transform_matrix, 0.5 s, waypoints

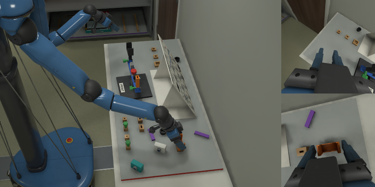R 706 -387 78, 48 1 -88, 0 -100 -1, 81. L 456 395 225, 62 30 -73, 44 -90 0, 31. Base. Camera 387 -1350 1348, 9 71 -70, 99 -12 0
right matrix: 0.878 0.003 0.478 0.706 0.000 -1.000 0.007 -0.387 0.478 -0.007 -0.878 0.078; gripper: 0.081
left matrix: 0.652 0.436 0.620 0.456 0.317 -0.900 0.299 0.395 0.688 0.001 -0.725 0.225; gripper: 0.031
base: 0.000 0.000 0.000

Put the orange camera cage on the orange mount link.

right matrix: 0.883 0.003 0.469 0.706 0.004 -1.000 -0.001 -0.387 0.469 0.003 -0.883 0.078; gripper: 0.056
left matrix: 0.652 0.436 0.620 0.456 0.317 -0.900 0.299 0.394 0.689 0.001 -0.725 0.225
